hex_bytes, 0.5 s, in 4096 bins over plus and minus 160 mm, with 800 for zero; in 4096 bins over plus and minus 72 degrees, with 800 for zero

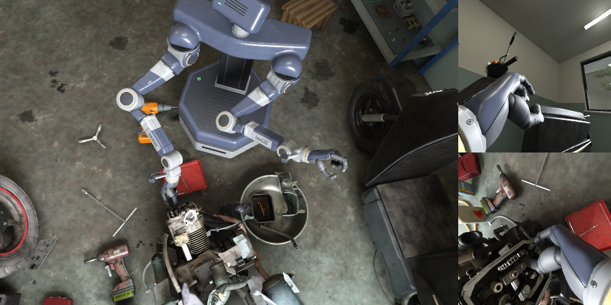R -95 1350 268, 40 43 -81, -55 82 16, 19, tips 15 28 125, 24 62 126, 7 62 125, -10 40 66, -22 39 59. L 512 964 315, 57 -4 -82, -40 86 -32, 12, tips 18 -28 106, 17 -66 108, 6 -43 74, -10 -40 66, -22 -39 60. Base. Camera 1641, 10 92 37, 99 -11 0

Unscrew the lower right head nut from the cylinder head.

80780F7DC7F9803BFBD647FF80D802800800800800800800800800800800800800800800800800800800DDC800800800800800800800800800800800800800800800800800800
